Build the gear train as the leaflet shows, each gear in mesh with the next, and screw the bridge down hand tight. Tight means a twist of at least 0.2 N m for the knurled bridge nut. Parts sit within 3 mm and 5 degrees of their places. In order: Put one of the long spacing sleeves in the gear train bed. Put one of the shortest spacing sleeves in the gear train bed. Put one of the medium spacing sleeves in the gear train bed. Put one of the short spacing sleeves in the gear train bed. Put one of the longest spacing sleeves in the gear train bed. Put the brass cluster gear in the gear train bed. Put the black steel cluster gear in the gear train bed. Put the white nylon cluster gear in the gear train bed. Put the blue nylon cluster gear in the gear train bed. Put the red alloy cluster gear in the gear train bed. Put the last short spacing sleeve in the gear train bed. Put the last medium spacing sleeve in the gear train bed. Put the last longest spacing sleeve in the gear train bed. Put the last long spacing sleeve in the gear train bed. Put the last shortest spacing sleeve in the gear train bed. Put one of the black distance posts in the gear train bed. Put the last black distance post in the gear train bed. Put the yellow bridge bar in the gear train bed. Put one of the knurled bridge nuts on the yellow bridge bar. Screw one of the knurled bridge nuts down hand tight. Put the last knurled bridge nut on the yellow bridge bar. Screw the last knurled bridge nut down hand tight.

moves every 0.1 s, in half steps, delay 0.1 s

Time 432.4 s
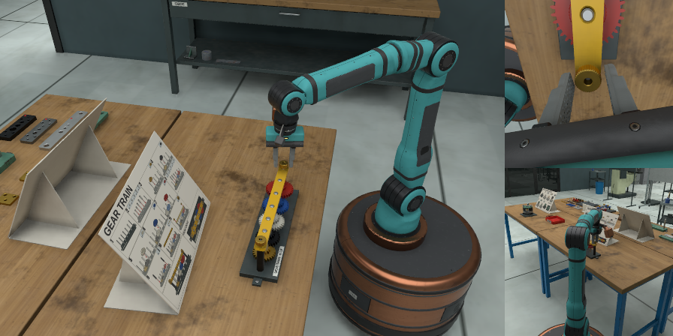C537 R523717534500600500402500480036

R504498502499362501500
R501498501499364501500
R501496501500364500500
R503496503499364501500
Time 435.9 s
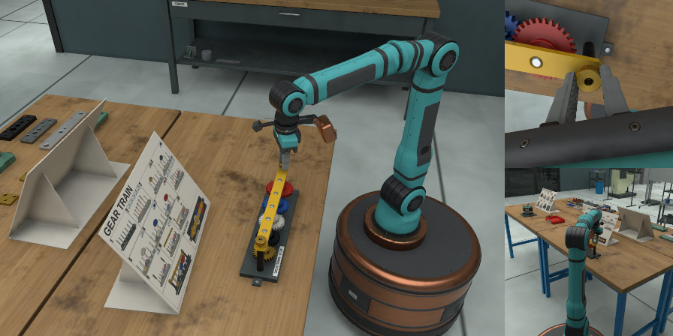C537 R523717534500600500491500600026

R503498503500638500500
R503498503500640500500
R504498502500638500500
R504498502500638500500
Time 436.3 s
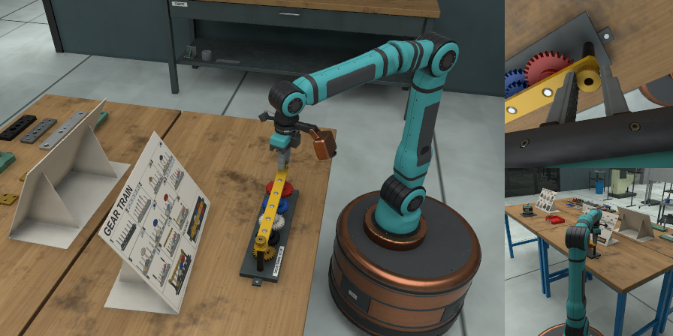C537 R523717534500600501566499576026

R504498502500638500500
R504498502500640500500
R504498502500640500500
R504498502500638500500
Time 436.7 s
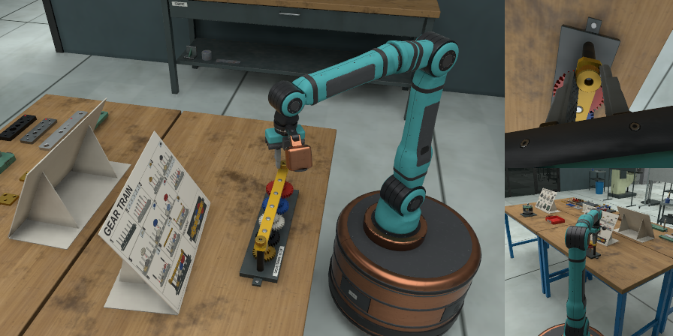C537 R523717534501600500600499504026

R504498502500638500500
R501498501500638500500
R501498501500640500500
R501498501500638500500
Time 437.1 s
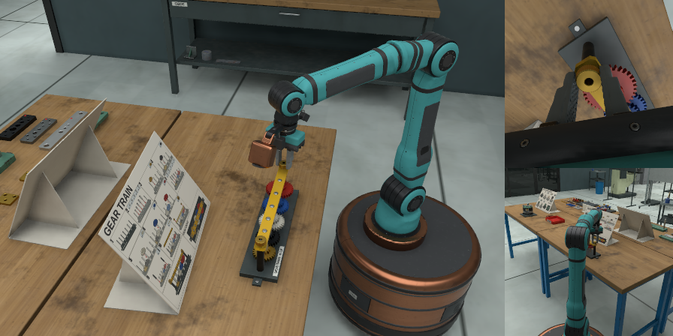C537 R523717534501600500571499429026

R503498500500638500500
R503498500500638500500
R503498500500638500500
R501498501500638500500
